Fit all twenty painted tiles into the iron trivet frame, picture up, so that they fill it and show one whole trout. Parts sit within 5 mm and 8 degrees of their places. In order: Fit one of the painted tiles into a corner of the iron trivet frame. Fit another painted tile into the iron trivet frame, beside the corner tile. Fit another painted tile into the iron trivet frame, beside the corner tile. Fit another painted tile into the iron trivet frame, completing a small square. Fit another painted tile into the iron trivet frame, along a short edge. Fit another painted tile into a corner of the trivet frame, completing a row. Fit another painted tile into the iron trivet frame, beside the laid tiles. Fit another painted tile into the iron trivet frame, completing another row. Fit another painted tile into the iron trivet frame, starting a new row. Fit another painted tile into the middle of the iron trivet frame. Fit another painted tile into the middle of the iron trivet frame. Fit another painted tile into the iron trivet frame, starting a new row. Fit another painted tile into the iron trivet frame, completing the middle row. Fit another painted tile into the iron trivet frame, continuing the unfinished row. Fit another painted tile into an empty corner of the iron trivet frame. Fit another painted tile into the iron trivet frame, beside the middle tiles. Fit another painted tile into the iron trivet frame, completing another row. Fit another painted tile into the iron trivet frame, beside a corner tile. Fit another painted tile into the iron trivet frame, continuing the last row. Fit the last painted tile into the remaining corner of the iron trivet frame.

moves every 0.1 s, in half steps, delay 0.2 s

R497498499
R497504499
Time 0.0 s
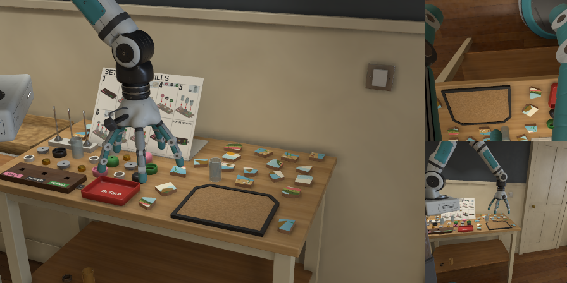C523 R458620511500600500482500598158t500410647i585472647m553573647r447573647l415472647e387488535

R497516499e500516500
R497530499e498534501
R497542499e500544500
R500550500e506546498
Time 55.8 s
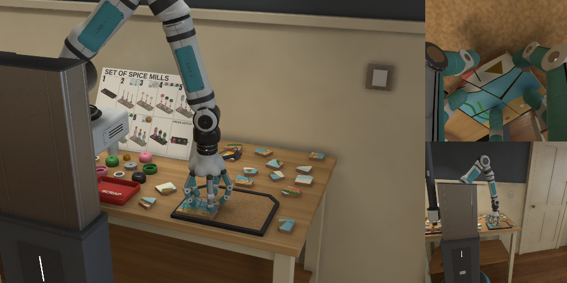C523 R495680575500600500456500410067t500459647i539487647m524533647r475535647l459487646e456523579

R549490561500442500500t500498500i502499500
R566492583500422500500t500497501m503504501r499501501
R573494593500414500500
R574496595502410499500
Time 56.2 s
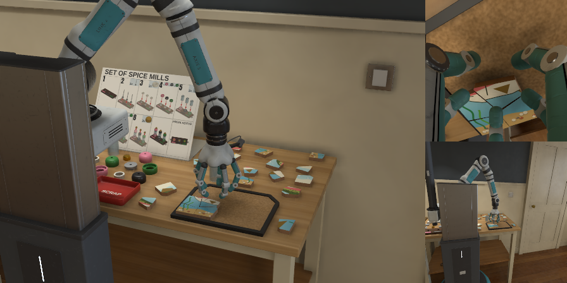C523 R505677588500600499497499400066t500459647i538487646m523533646r476533646l461488646e458524586

R576498593502410499500
R576498593500410500500
R574498595500410500500
R574500595502410499500
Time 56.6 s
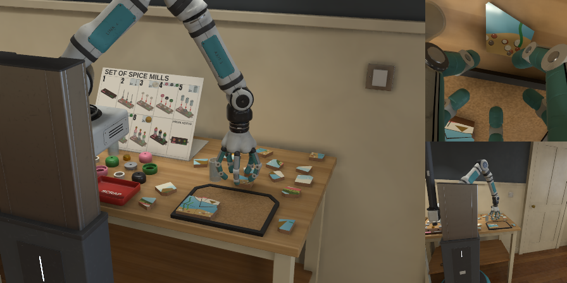C523 R522677610500600499562499421066t500459647i539487646m524533647r476533647l461488646e464531597

R574502595502410499500
R573504593502410499500
R571506590502412499500
R566506583502420499500
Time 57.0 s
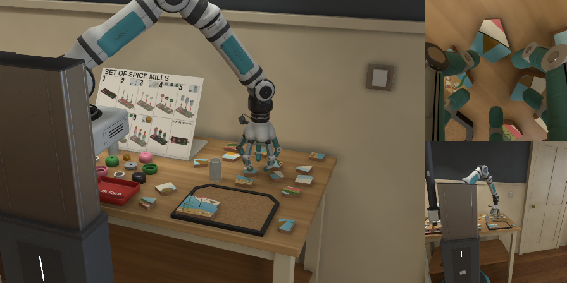C523 R539678631500600499598500479066t500459647i539487646m524533647r476533647l461488646e471543608

R549506561502440499500
R530504537502462499500
R512500518502482499500
hold
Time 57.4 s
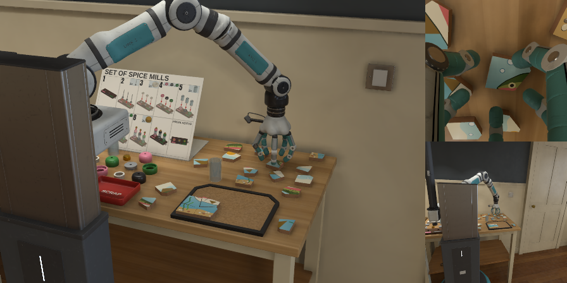C523 R551680645500600500597500526066t500459647i539487646m524533647r476533647l461488646e476555614

hold
hold
hold
hold
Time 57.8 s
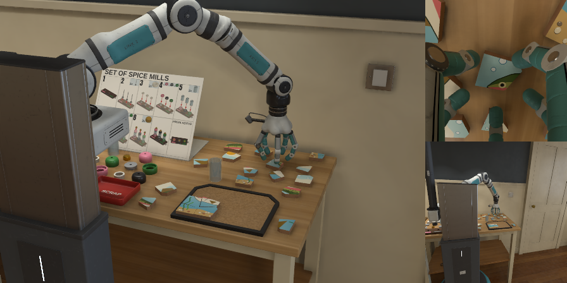C523 R551680646500600500596500528066t500459647i539487646m524533647r476533647l461488646e476555614

R498496497
hold
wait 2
R497516499t500504500i498501500m498497500r502497500l503501500
R496534498t500505500i496502500m497496500r503496500l504501500
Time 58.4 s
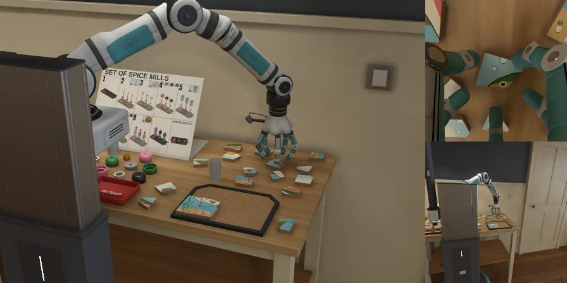C523 R551679646500600500596500528066t500459647i539487646m524533647r476533647l461488646e476555614

R496534498t500505500m497496500r503496500l504501500
R497524499t500505500i496501500m497496500r503496500l504501500
R497512499t500505500i496501500m497496500r503496500l504501500
Rt500505500i496501500m497496500r503496500l504501500
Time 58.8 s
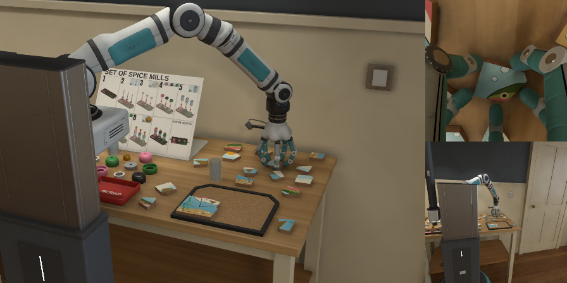C523 R551686646500600500596500528057t500464647i535489646m521530647r478530647l465489646e477558615

Rt500500499i496501500m501500500r503496500l504501500
Rt500500499i496501500m500500499r503496500l499500500
Ri496501500r501500500
Rt500505499i497501499m496494498r502497498l504502499
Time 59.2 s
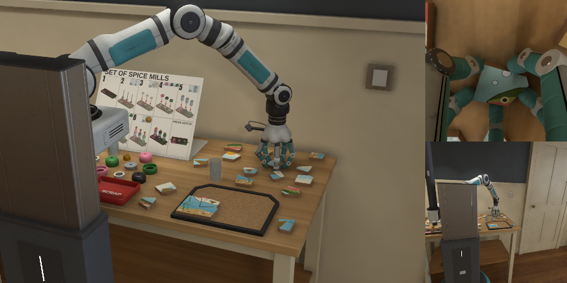C523 R551687646500600500596500528052t500466646i531490647m521529647r482525647l467489647e478560615

Rt500508498i493503497m493491497r505493496l510504497
Rt500510497i489504495m491488495r508489494l513505495
Ri489504495
R497494499m492488495
R497486499
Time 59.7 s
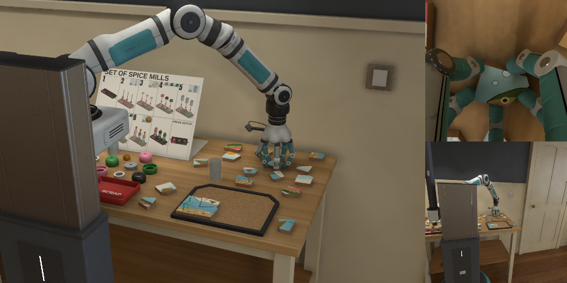C523 R551687646500600500596500528048t500468646i530490646m520528646r482524646l469490646e478560615

R495474496
R485460489498506501500
R471448476498516501500
R449448457496530501500
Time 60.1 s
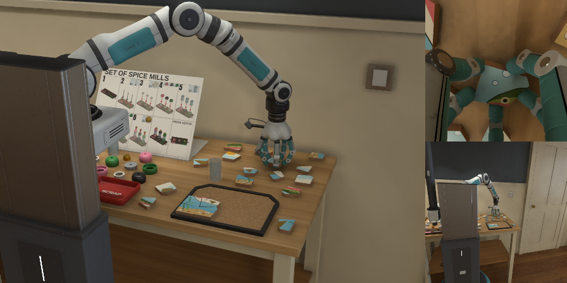C523 R549682645500600500597500526048t500468646i530490646m520528646r482524646l470489646e476555614

R428456440494542502500
R417462431495548503500
R414464428494550502500
R412464427492552503500
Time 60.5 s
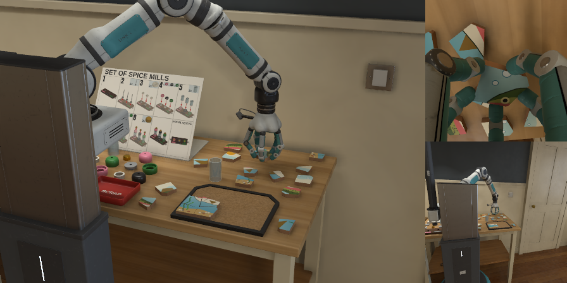C523 R535672633498600497600502497048t500468646i530490646m520528646r482524646l470489646e468539608

R410466426492552503500
R410474426491552501500m493488496r508491496l509505497
R410484426491550501500
R412506427490550500500
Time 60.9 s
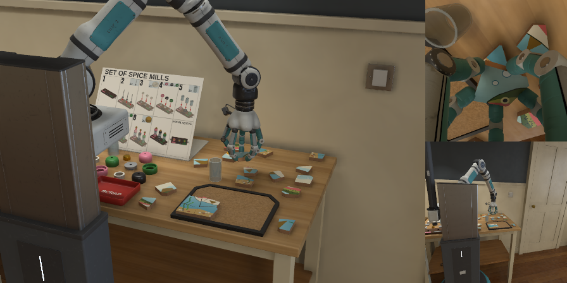C523 R516666616495600492591501458048t500468646i530490646m520528646r482524646l470489646e456525601

R413530426490552500500
R418550430492550498500i489505495m493488495
R425556437492544498500
R444546454493532500500
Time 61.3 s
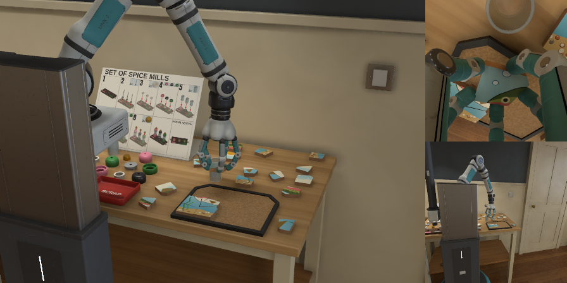C523 R499670602493599489571497430048t500468646i530490646m520528647r483525646l470490646e452521596

R465528473496520501500
R482512488
R495502496499502498500
hold
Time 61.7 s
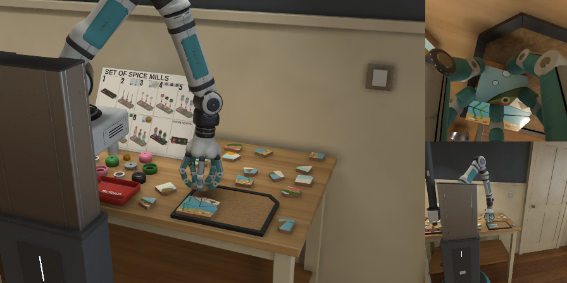C523 R488679593491599487554494416048t500468646i530490646m520528647r483525646l470490646e455523594

hold
hold
hold
R500500500i489506495r507490495
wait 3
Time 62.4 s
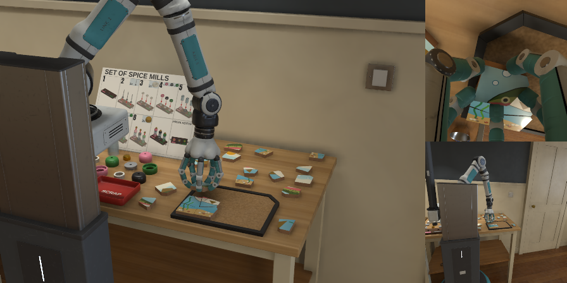C523 R488679593491599486554493416048t500468646i530490646m520528647r483525646l470490646e455523594

R497504499502498499500
R494508499505498497500
R496512498
R499514498
R500512500
